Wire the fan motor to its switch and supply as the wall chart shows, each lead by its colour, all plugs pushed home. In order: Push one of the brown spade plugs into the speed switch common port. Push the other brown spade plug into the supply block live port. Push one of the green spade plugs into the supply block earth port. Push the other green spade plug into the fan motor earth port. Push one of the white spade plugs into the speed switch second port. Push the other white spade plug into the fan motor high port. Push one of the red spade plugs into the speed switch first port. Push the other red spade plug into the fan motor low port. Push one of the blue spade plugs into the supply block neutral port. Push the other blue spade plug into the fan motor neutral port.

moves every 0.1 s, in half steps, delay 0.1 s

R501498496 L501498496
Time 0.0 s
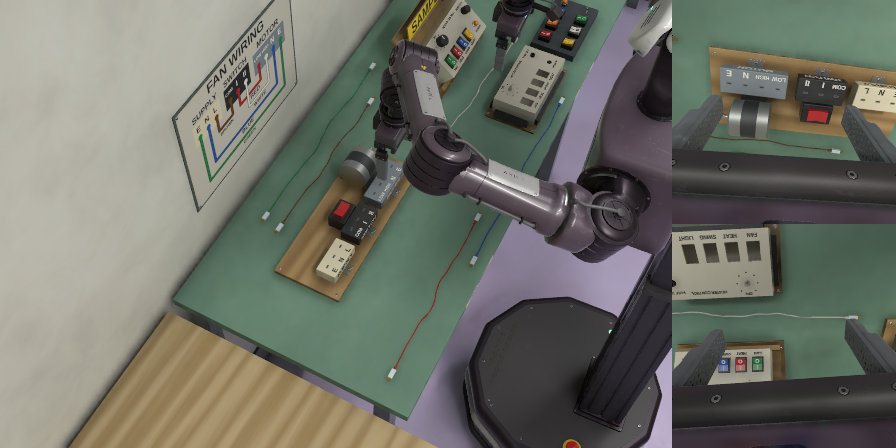C556 R593856607500600500456500410110e664763614 L525864537500600500456500410110e539777466

B503502499
B512506497
L499500497 B523511495
B532516493
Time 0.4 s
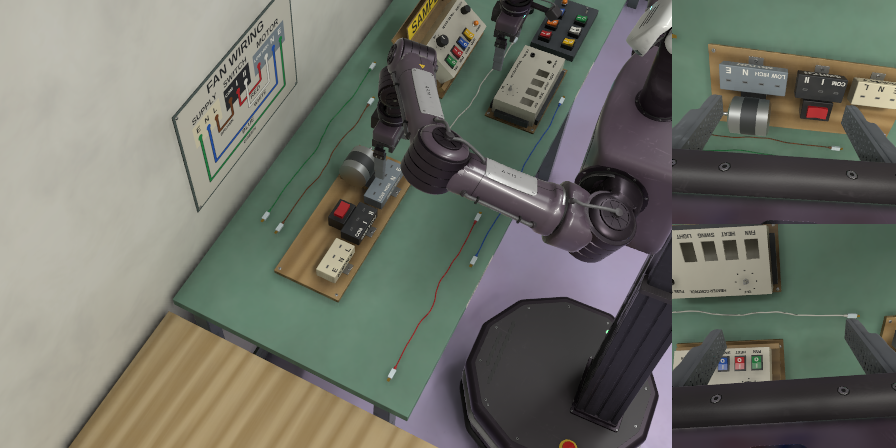C556 R591855607500600500456500410110e662763614 L523863538499600500456500410110e536777466

B538519491
B539520491
B535518492
B527513493
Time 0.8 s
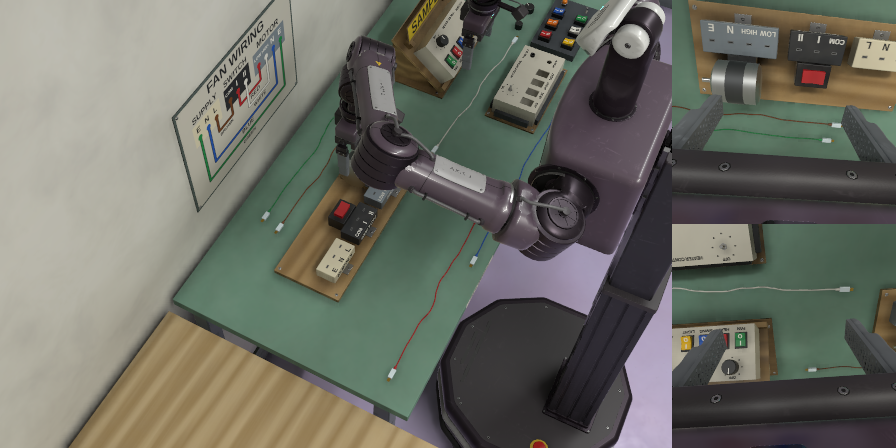C556 R573856609501600500453500412110e647763614 L503865541501600500453500412110e518777469

B517508496
hold
hold
hold
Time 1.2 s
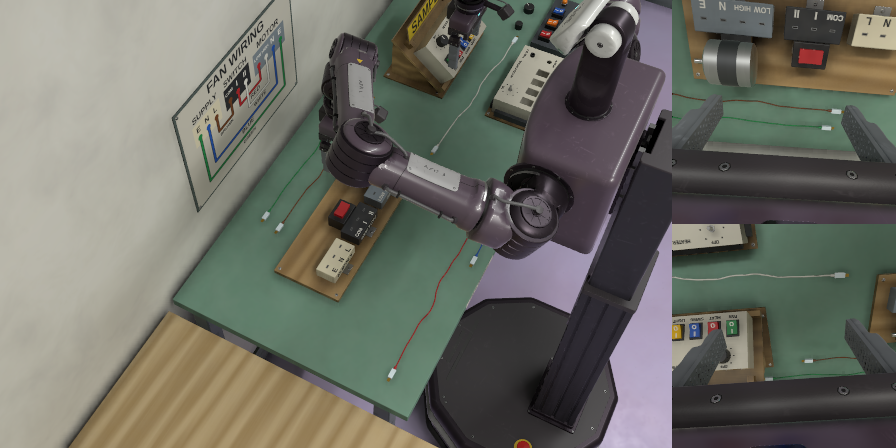C556 R568856609500600500452500412110e641763614 L498864543500600500452500412110e508777471

hold
hold
hold
hold
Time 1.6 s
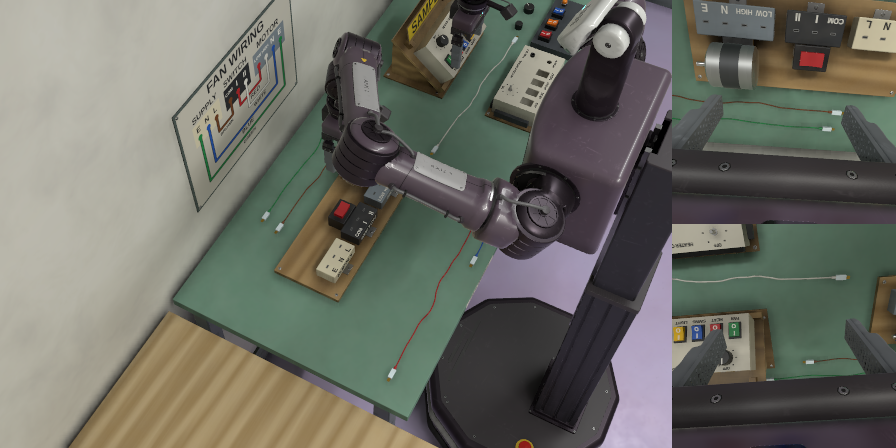C556 R569856609500600500452500412110e640763614 L499864543500600500452500412110e509777471

hold
hold
hold
R485498500500496506460 L494498494500508500460
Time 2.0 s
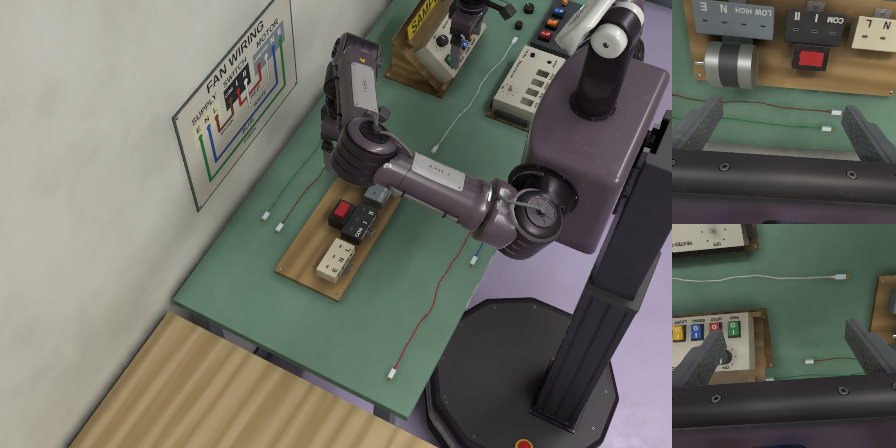C556 R569856609500600500452500412110e640763614 L499864543500600500453500412110e509777471

R469500499501490517460 L483498493500518500460e507486504
R461500490502478532460 L478498491500536500460e511474504
R460498479505468545500 L482496490500554500500e511478506
R464494474505460550460 L486494491500562500460e508486507
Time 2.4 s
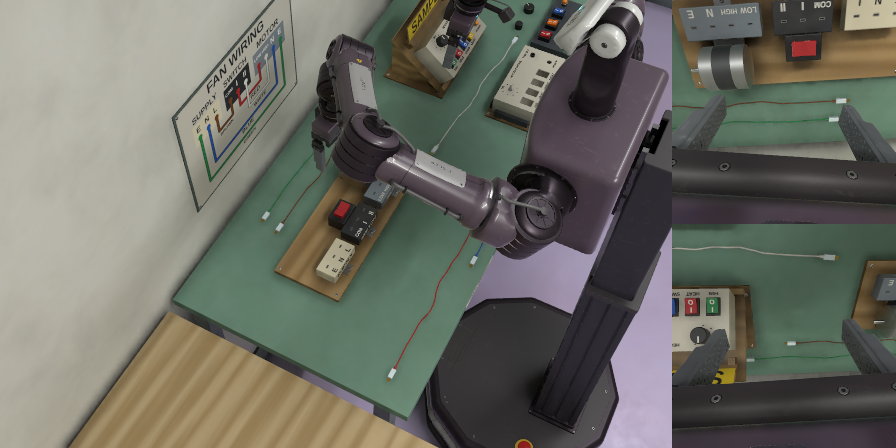C556 R561856608482598500464493407097e644767615 L495864541500600500435500424097e510774471

R469492471506454548460 L484496491502566501460e507488504
R472494470506454542460 L484498491500566500460e503494503
R472494468508454536461 L484500491500566500460
R471496466511450533500 L485500493500566500460
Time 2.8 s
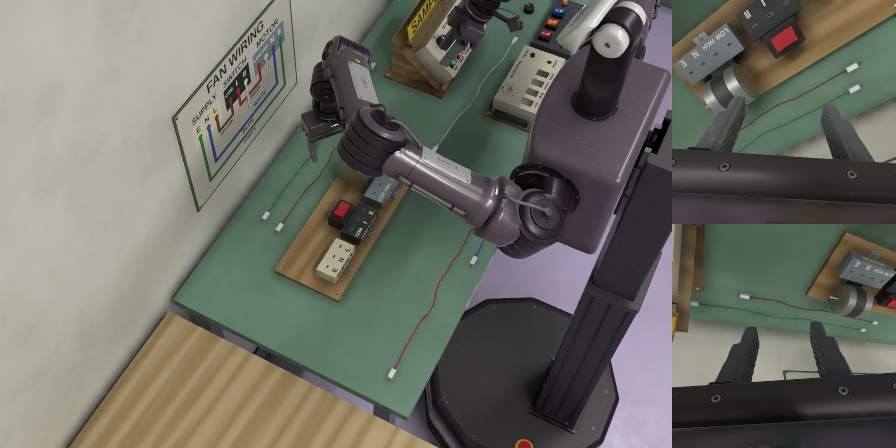C556 R555855603451587492501491400040e661794618 L492863540500600500406500465063e511771471

R470498461515446532500 L485500493500566500466
R469498459519444531500e502536492 L488498492500566500500
R468498456521444527500 L490498491500564500500
R473498464516454522500 L492498493502552501500
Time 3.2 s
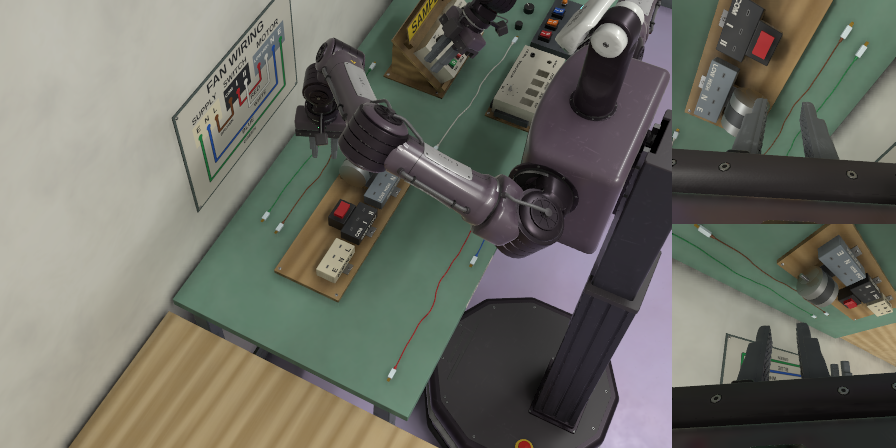C556 R547855595438575478542508409022e663816616 L488863539500600500401500515026e513769472

R481498475512468516500 L495500494502540501500e497506503
R485500481511474512500e485492508 L495500494500534500500
R488500479513472512500e477536505 L495500496500534500500e498508506
R483500474515466513500 L493502496500546500500e496510505
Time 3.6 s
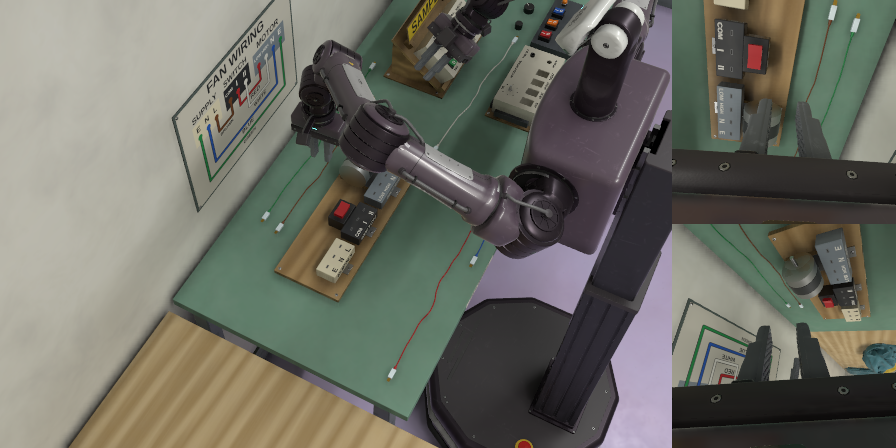C556 R542855589436571469562523425022e661811618 L486863538500600500411500545022e513768471

R480502471519462514500 L492502493500560500500e496508505
R473502464524454518500 L490502493500566500500e497508503
R472506462528446519500 L490502493500566500500e499508504
R472506462531442520500 L492504493500566500500e496512505
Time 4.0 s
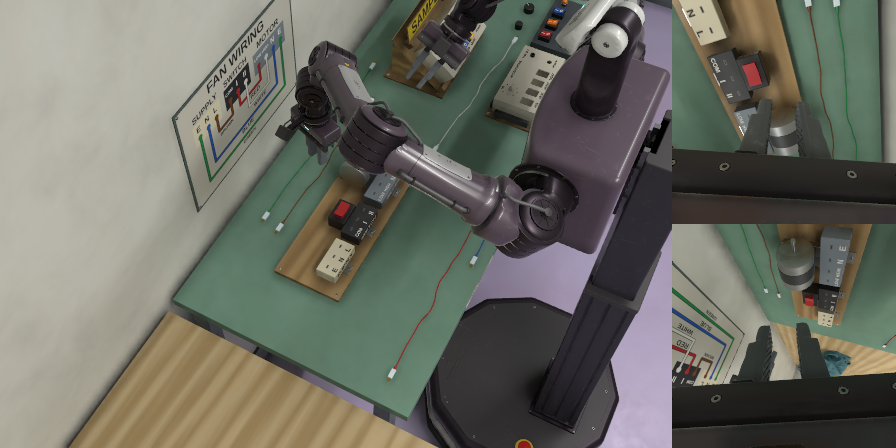C556 R536856583439568459578541453022e652822619 L484864538500600500440500580022e512769471

R475506465532440518500 L492504493500566500500e498508506
R478508470533440517500e426504508 L492504493500566500500e498508506
R481508475534440517500e435476513 L492504493501566498500e498510506
R484510484535440515500e437464514 L492504493501566498500e496512507
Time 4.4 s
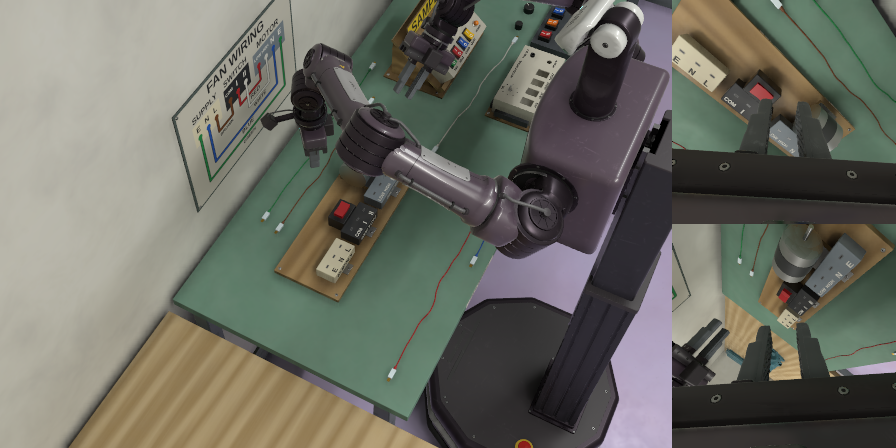C556 R530858576451572451581558503022e637828620 L482865537500600500487501599022e512771471

R487510489535440515500e436460511 L494504494501566498500e497512510
R489512494536440513500e439454508 L494506494501566498500e502506513
R493514502534440511500e437450505 L494508494499566497500e501510517
R494516511535440509500e439444502 L491506495499566497500e502510520
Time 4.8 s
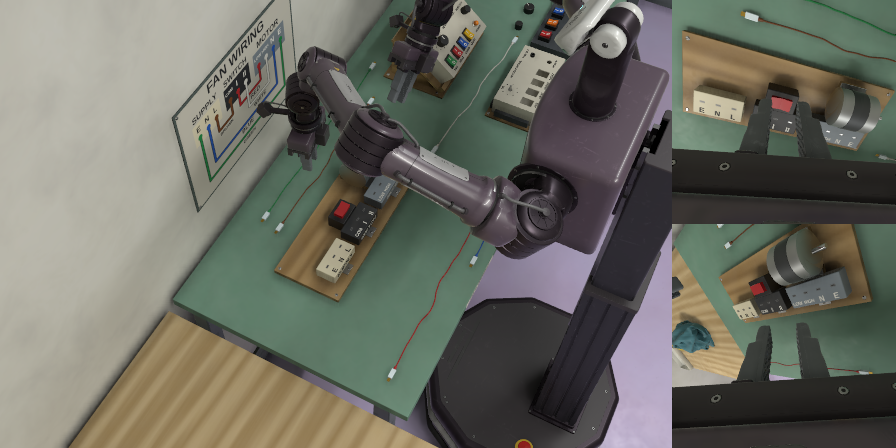C556 R528860575464580451565559548022e624818623 L480867536502600499531500595022e511772472

R495518517534440506500e440440498 L494506494499566496500e500514519
R495518523534438505500e440436491 L494506494497566497500e502514521
R497520530534438505500e440432485 L494508494497566497500e504514526
R496522539533438502500e440430479 L492508493497566497500e506512527
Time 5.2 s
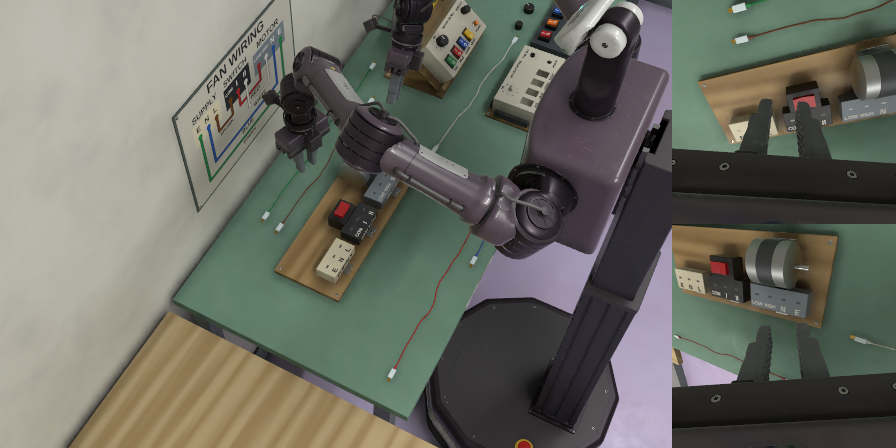C556 R526865579481590460530544585022e611805623 L478868536503600496573500568022e511774475

R494522546532440498500e436430471 L494510494497566497500e504514526
R493524550531440495500e434430462 L494510494494566498500e507512530
R493528555529440494500e433432454 L492510493494566500500e508512528
R491530560530440493500e432448449 L492510493494566500500e509510526
